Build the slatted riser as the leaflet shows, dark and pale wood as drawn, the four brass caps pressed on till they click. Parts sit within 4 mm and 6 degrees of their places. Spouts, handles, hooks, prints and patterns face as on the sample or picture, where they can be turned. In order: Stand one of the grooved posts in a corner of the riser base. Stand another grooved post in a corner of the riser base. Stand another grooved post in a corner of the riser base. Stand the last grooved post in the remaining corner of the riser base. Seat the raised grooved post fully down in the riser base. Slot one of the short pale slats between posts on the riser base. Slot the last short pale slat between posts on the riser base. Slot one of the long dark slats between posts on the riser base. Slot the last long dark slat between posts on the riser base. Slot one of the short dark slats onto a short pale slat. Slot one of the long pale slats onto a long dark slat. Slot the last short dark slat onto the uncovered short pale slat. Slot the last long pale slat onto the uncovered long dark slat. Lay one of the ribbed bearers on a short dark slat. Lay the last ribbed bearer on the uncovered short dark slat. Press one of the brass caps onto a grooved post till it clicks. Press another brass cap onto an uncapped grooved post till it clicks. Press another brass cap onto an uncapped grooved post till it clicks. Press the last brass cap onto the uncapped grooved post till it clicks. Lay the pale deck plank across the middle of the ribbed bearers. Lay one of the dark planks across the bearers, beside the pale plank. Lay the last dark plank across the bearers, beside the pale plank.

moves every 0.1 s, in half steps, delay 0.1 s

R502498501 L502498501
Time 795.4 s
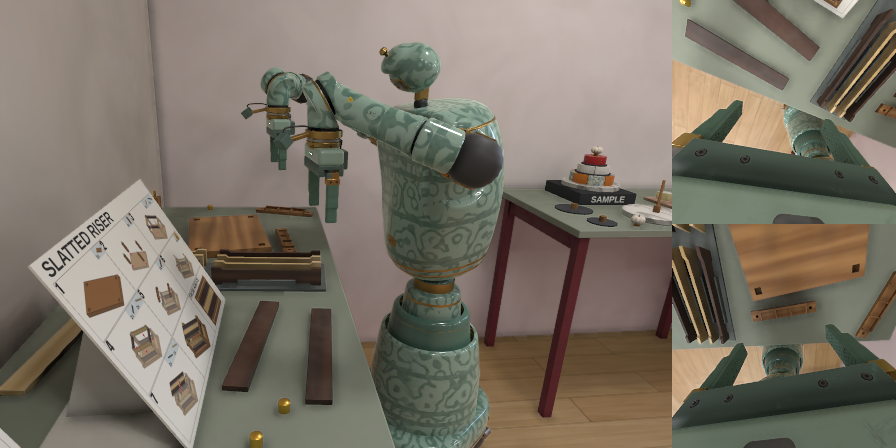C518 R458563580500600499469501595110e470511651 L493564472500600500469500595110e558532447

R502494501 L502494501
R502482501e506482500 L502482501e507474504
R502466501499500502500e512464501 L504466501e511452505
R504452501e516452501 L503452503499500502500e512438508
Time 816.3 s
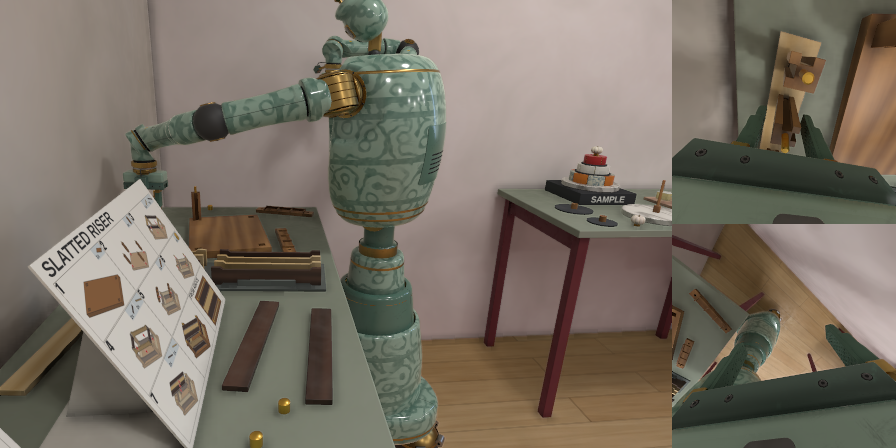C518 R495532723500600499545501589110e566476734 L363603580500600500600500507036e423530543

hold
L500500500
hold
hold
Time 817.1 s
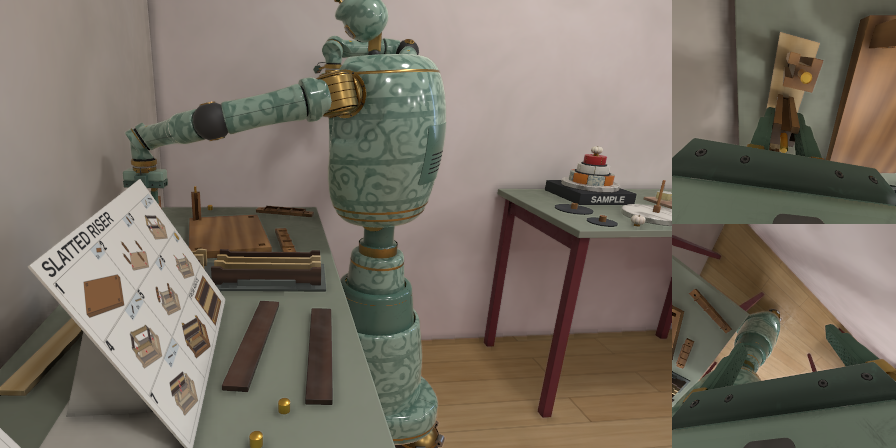C518 R495532723500600499545501589110e566476734 L363600580500600500600500507026e423529543

L531434477500496500500
L558448459502492500500
L579474444502488500500
L591490436500486498500
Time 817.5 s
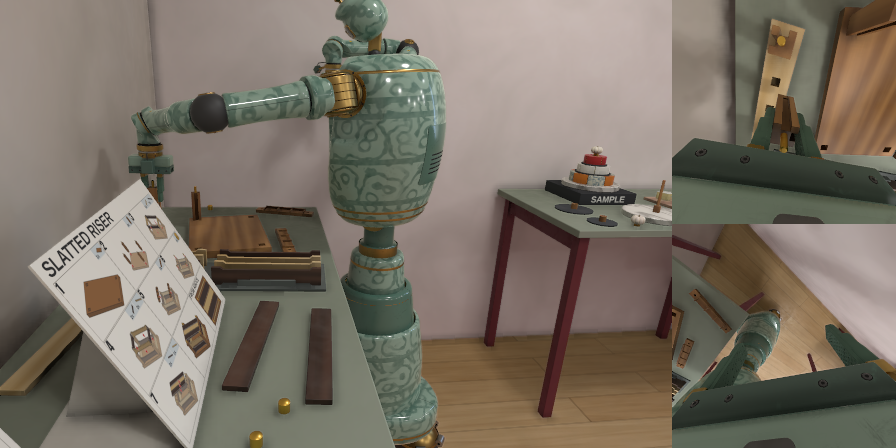C518 R495532724500600499545501589110e566476734 L372589574498600501599502511026e426523529

L593494434500486496500
L593494434500486496500
L593492436500486498500
L587494440500488498500
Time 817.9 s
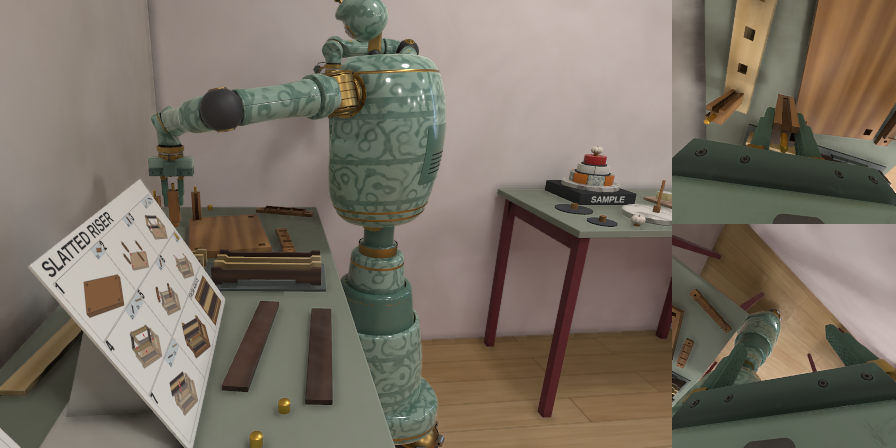C518 R495532723500600499545501589110e566476734 L391588560499600501598501521026e438520508

L579496446500488498500
L558500459500492498500
L541504470500494498500
L523504485
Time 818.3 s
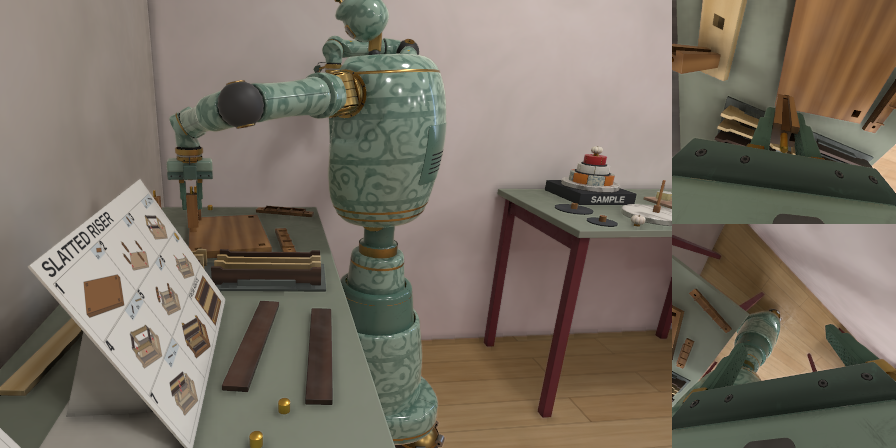C518 R495532723500600499545501589110e566476734 L405588550499600501596501528026e451516496

L510504494
hold
hold
L500500500
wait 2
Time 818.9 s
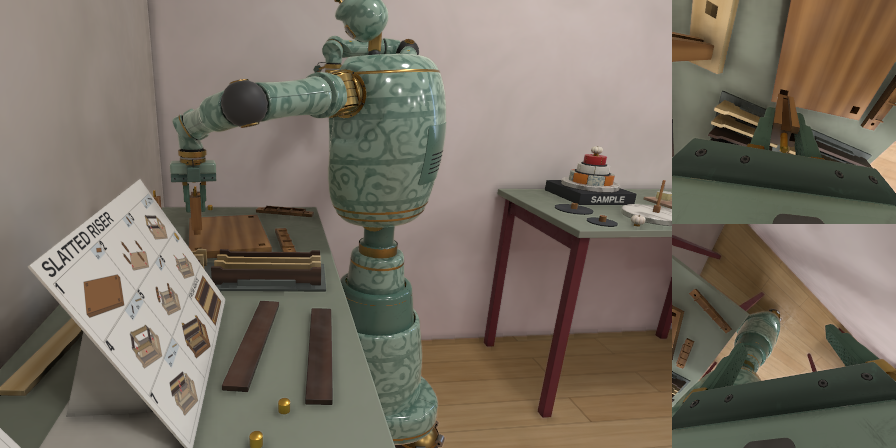C518 R495532723500600499545501589110e566476734 L407589549500600501596500529026e453515494

hold
L500512498
L500526498
L502538498
L502546498
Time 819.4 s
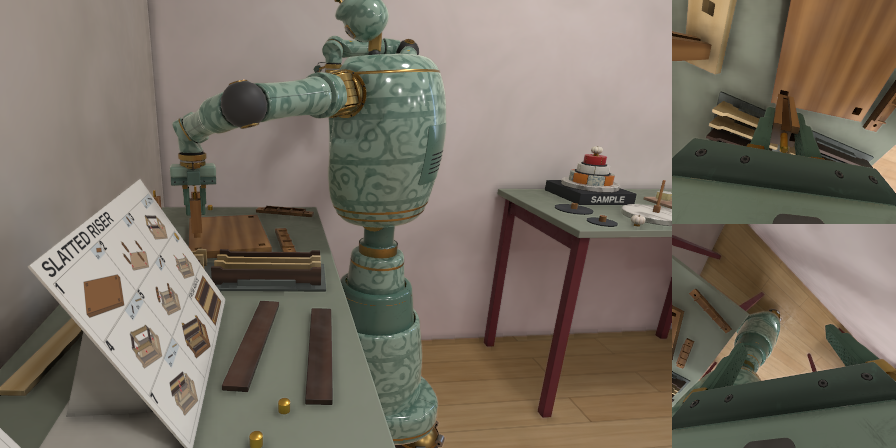C518 R495532723500600499545501589110e566476734 L407592548500600501596500529026e452516494

L502542498
L500530500
L500524500
L502526500
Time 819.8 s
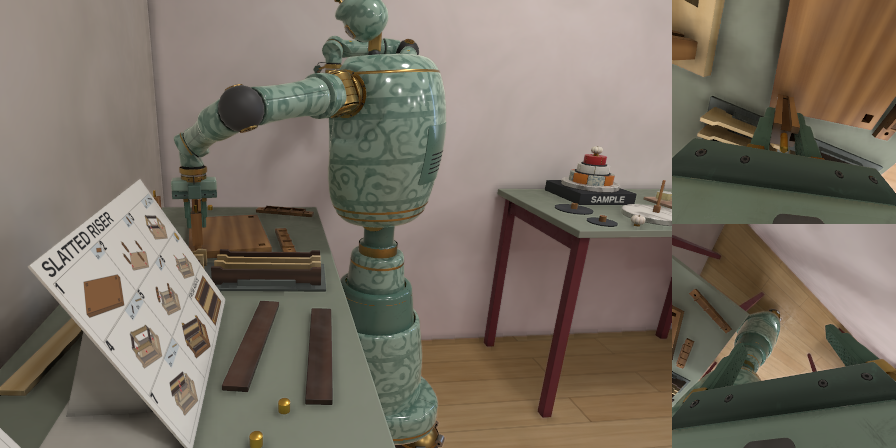C518 R495532723500600499545501589110e566476734 L407600548500600500596500529026e451518496

L502530500
L500532500
L500528500
L502526500
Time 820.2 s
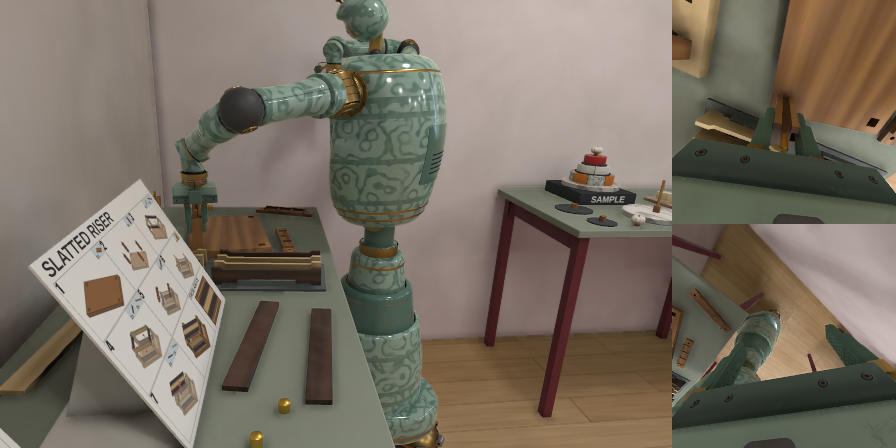C518 R495532724500600499545501589110e566476734 L407603548499600501596500529027e450519496

hold
L502524498498500500500
hold
hold
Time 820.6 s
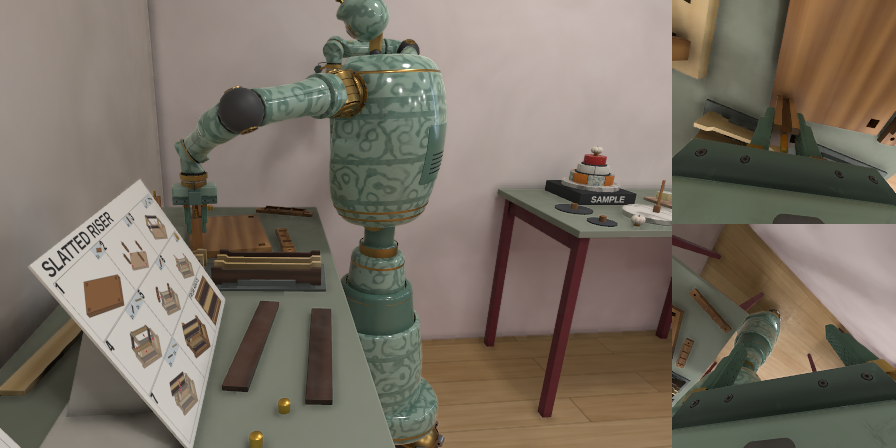C518 R495532724500600499545501589110e566476734 L407604548499600501596500530027e450519496

L502512498498500500521
L502504498
L500498500
hold
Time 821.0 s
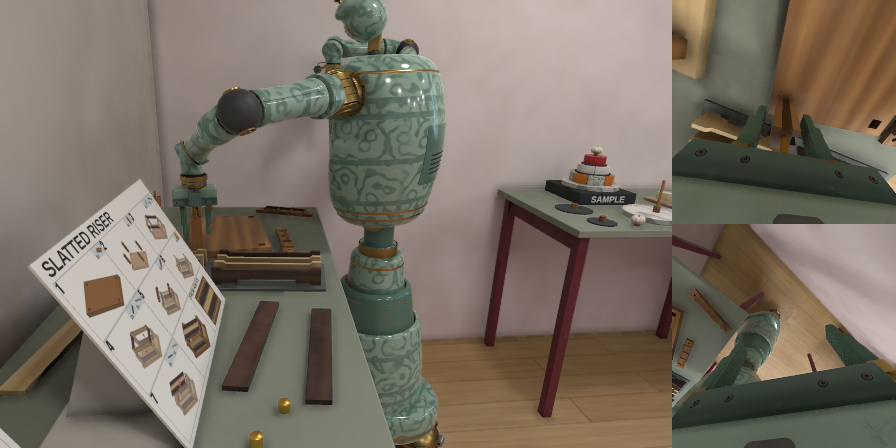C518 R494532723500600499545501589110e566476734 L407605548500600501596500530048e450519496

hold
hold
hold
hold
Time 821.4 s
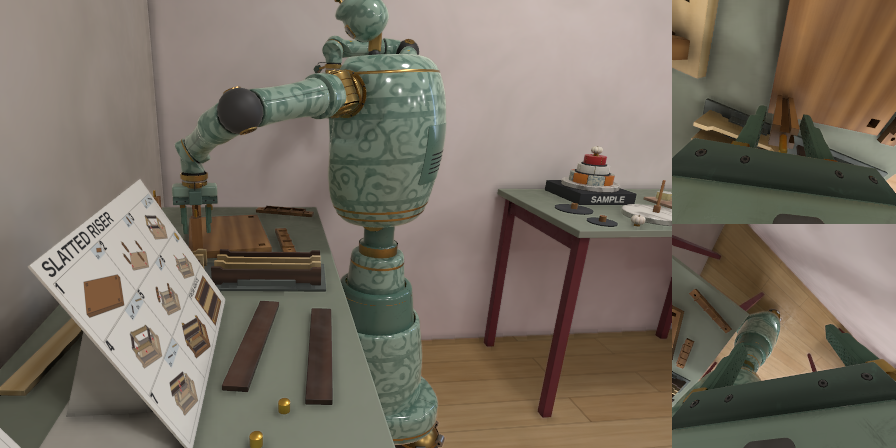C518 R495532723500600499545501589110e566476734 L407604548499600500596501530048e450519496

hold
L500486500
L500470500
L500442500
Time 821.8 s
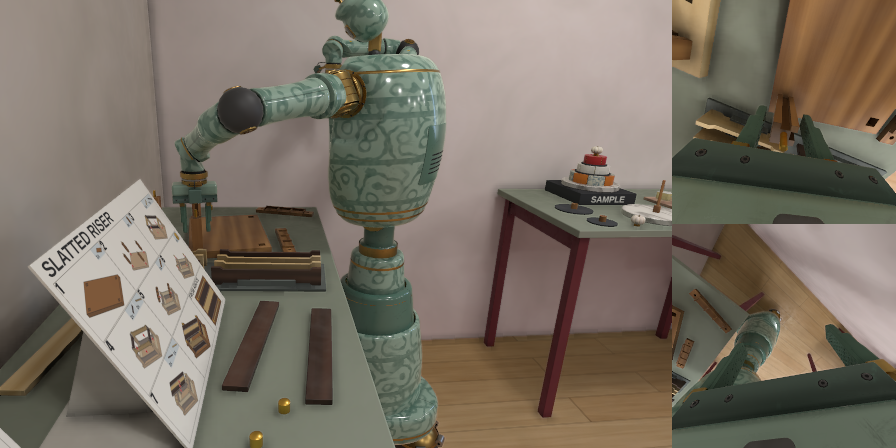C518 R495532723500600499545501589110e566476734 L407602548499600500596501529048e450519496

L494422500
L470422501500506498500
L440434501500510498500
L416462502500512500500e458498532
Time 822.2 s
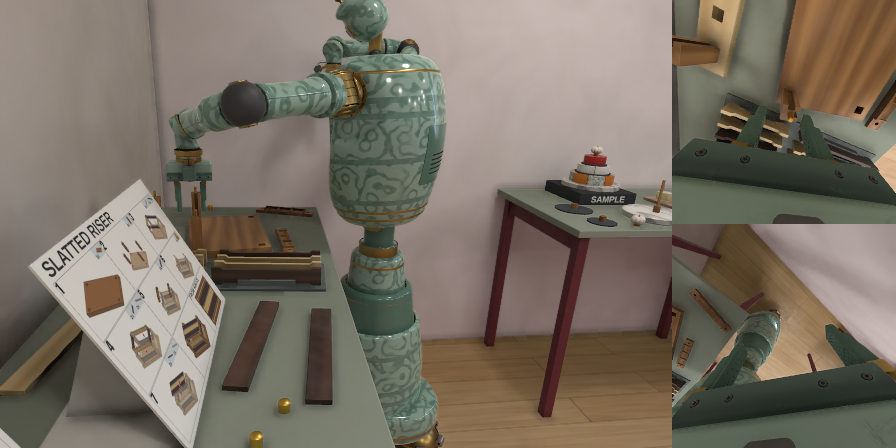C518 R495532723500600499545501589110e566476734 L403587548500600501596500527048e452516495

L402486501500516500500
L396498501498516500500
L398502501498516502500
L406502500500516502500
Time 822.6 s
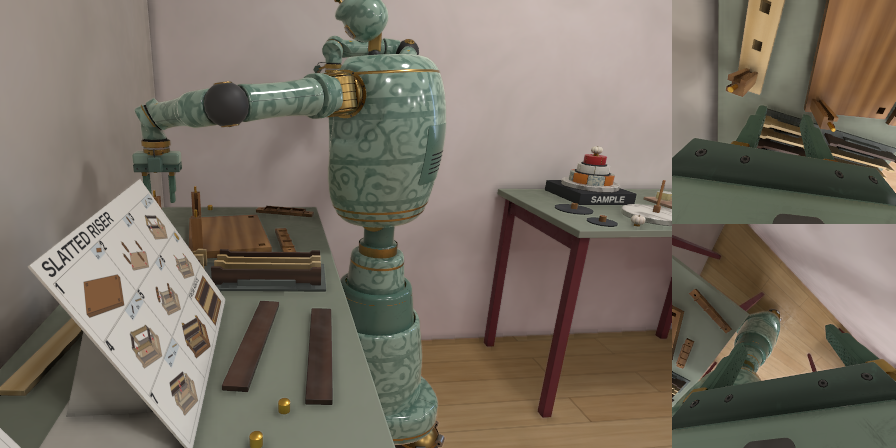C518 R495532723500600499545501589110e566476734 L382583549501600500599499516048e442516504

L420504498500514502500
L438506499500510502500
L458508500498506502500
L478506499
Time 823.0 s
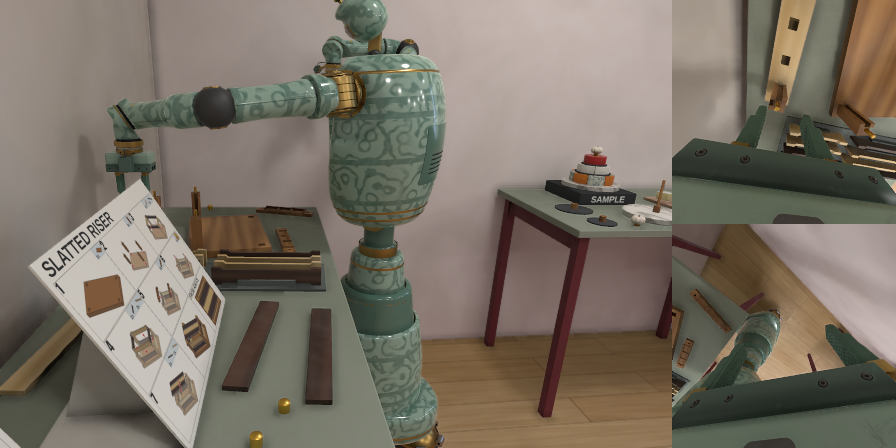C518 R495532723500600499545501589110e566476734 L367584549501600501600499507048e432519516

L492504500
L498504498500500502500
hold
hold
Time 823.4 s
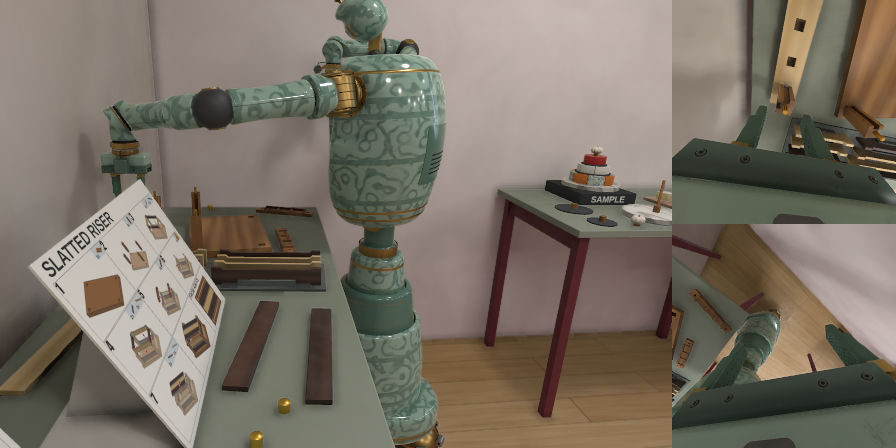C518 R495532723500600499545501589110e566476734 L365585549500600500600500506048e431520519

hold
L502514500
L502532500
L502554500
L502566500
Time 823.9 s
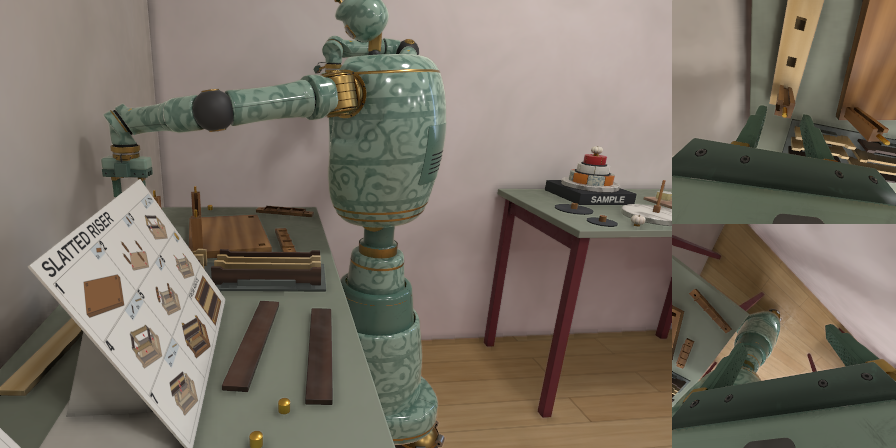C518 R495532723500600499545501589110e566476734 L365588549500600500600500506048e431521519

L502562500
L500546500
L500526500
L500512498
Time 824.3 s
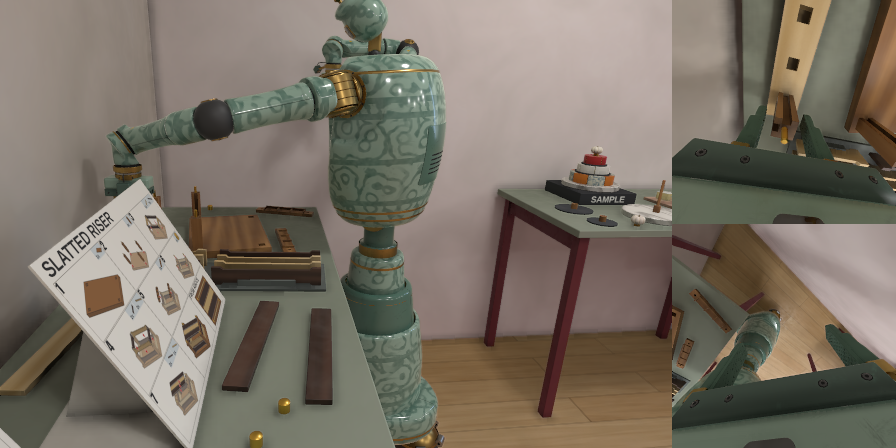C518 R495532723500600499545501589110e566476734 L365601549500600500600500506048e430527522

hold
hold
L502498500500500500460
L502498500500500500460
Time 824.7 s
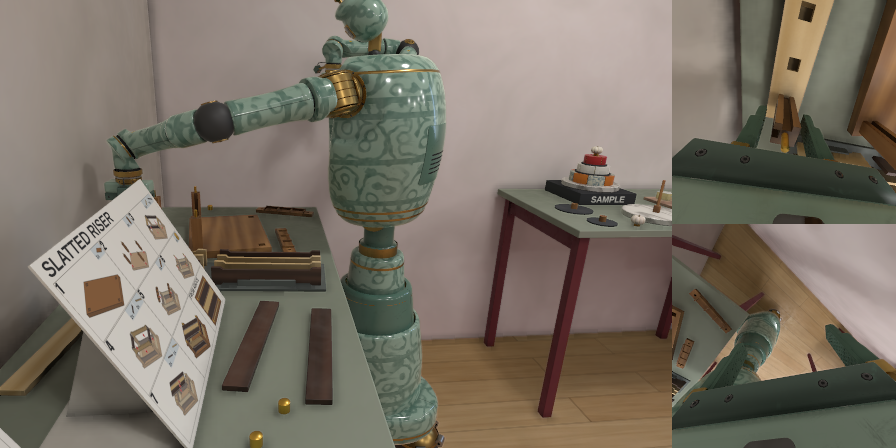C518 R495532723500600499545501589110e566476734 L365603549500600500600500506048e430528522

L500500500500500500460
L500500500500500500490
L500500500500500500490
L500500500500500500490
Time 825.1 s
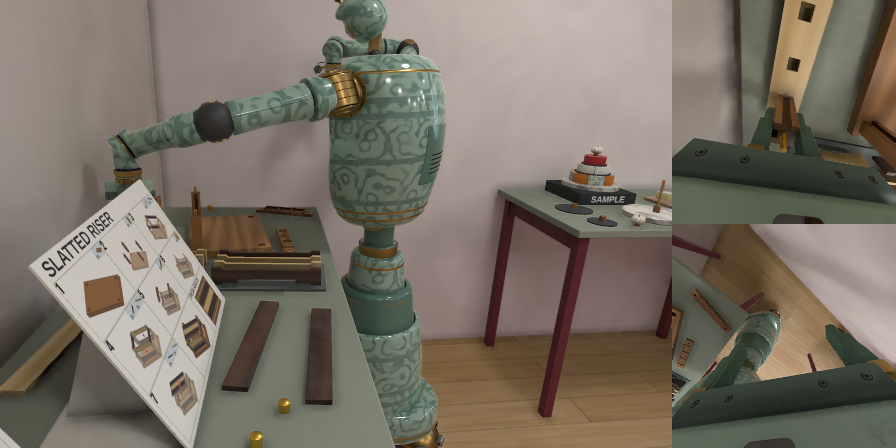C518 R495532723500600499545501589110e566476734 L365602549500600500600500506026e430528522

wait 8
L500486500
L502468502
L510446510500494500500
L519434521502486500500
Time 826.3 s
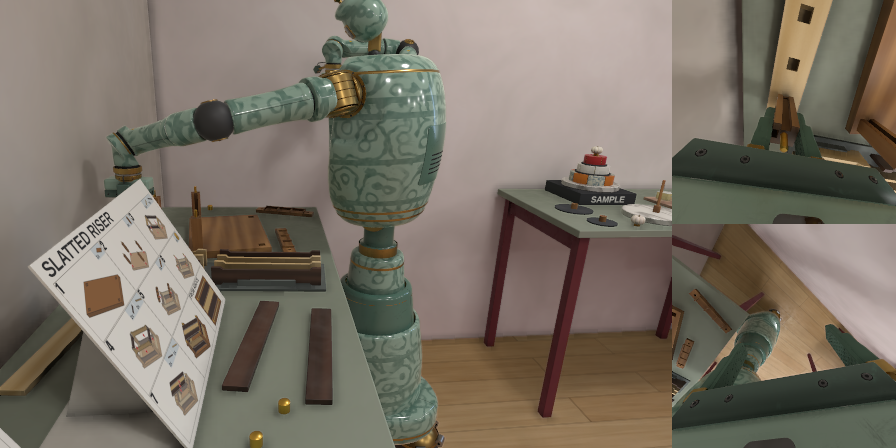C518 R495532723500600499545501589110e566476734 L365600549500600500600500506026e430526521

L532450538502474500500
L544476550500466500500e505480486
L547494554500464498500e502486494
L547498558502462498500
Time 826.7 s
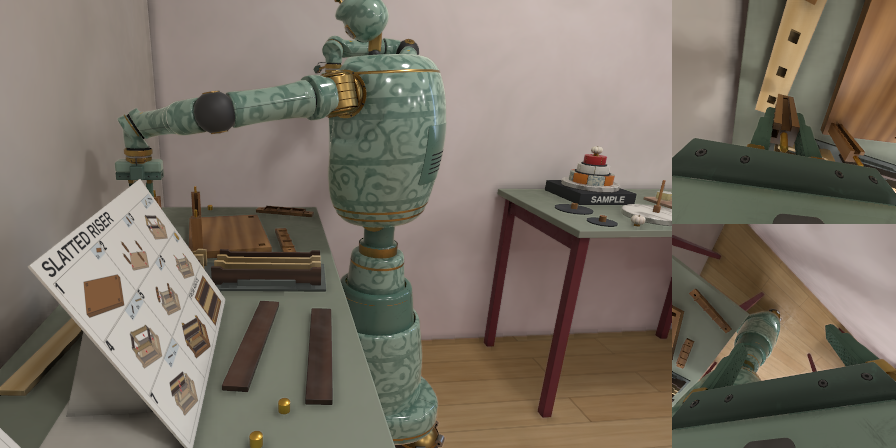C518 R495532723500600499545501589110e566476734 L371590556499600500597501523026e432521517

L549498558502460500500
L549496558500460500500
L549496556500462498500
L547498556502462498500
